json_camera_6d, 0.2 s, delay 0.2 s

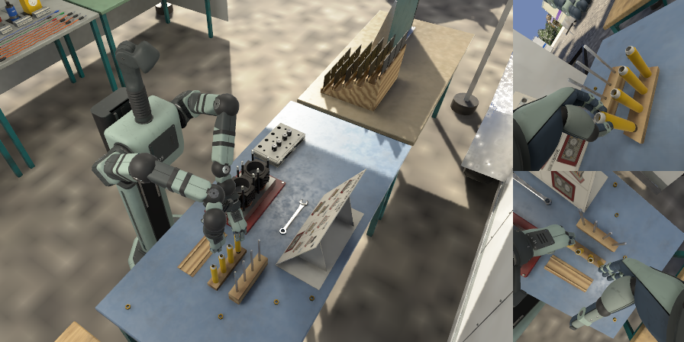R -156 210 1366, -49 -5 87, 43 86 29, 81, tips 13 -11 103, 17 89 104, 3 89 105, -10 90 102. L -74 244 1532, 2 67 74, -46 -65 61, 16, tips 13 -25 104, 20 -53 105, 5 -54 105, -8 -34 52. Base. Camera 1428, -1 -68 -74
{"right": {"position": [-0.156, 0.210, 1.366], "rotation": [0.761, -0.514, 0.396, 0.429, 0.857, 0.287], "gripper": 0.081, "thumb": [0.013, -0.011, 0.103], "index": [0.017, 0.089, 0.104], "middle": [0.003, 0.089, 0.105], "ring": [-0.010, 0.090, 0.102]}, "left": {"position": [-0.074, 0.244, 1.532], "rotation": [-0.889, 0.347, -0.298, -0.457, -0.652, 0.605], "gripper": 0.016, "thumb": [0.013, -0.025, 0.104], "index": [0.020, -0.053, 0.105], "middle": [0.005, -0.054, 0.105], "ring": [-0.008, -0.034, 0.052]}, "base": [0.000, 0.000, 0.000]}

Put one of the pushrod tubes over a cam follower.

{"right": {"position": [-0.156, 0.210, 1.366], "rotation": [0.761, -0.513, 0.397, 0.428, 0.857, 0.287], "gripper": 0.081, "thumb": [0.013, -0.010, 0.104], "index": [0.017, 0.089, 0.104], "middle": [0.003, 0.089, 0.106], "ring": [-0.010, 0.089, 0.102]}, "left": {"position": [-0.075, 0.239, 1.527], "rotation": [-0.889, 0.341, -0.304, -0.457, -0.654, 0.603], "gripper": 0.001, "thumb": [0.013, -0.038, 0.100], "index": [0.019, -0.047, 0.104], "middle": [0.005, -0.045, 0.102], "ring": [-0.008, -0.034, 0.049]}, "base": [0.000, 0.000, 0.000]}
